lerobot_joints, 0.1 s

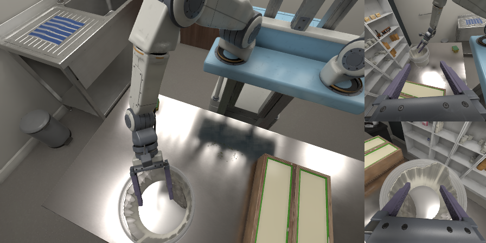R joints 23 52 105 102 41 31, 831 -248 1102, 64 43 -64, 55 -83 0, 80. L joints 41 -1 134 59 85 36, 565 158 1383, 34 -83 -43, -94 -33 -12, 80. Torso joints 936. Camera 852 -154 1649, -47 -19 -86, -38 93 0
{"right_j1.pos": 22.9, "right_j2.pos": 51.8, "right_j3.pos": 104.7, "right_j4.pos": 101.7, "right_j5.pos": 40.8, "right_j6.pos": 30.6, "right_grip.pos": 100, "left_j1.pos": 41.2, "left_j2.pos": -0.6, "left_j3.pos": 134.5, "left_j4.pos": 59.0, "left_j5.pos": 84.7, "left_j6.pos": 35.9, "left_grip.pos": 100, "t1.pos": 935.9}

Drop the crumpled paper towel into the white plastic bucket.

{"right_j1.pos": 26.4, "right_j2.pos": 44.9, "right_j3.pos": 109.9, "right_j4.pos": 96.3, "right_j5.pos": 42.0, "right_j6.pos": 33.5, "right_grip.pos": 100, "left_j1.pos": 41.2, "left_j2.pos": -0.6, "left_j3.pos": 134.5, "left_j4.pos": 59.0, "left_j5.pos": 84.7, "left_j6.pos": 35.9, "left_grip.pos": 100, "t1.pos": 936.0}
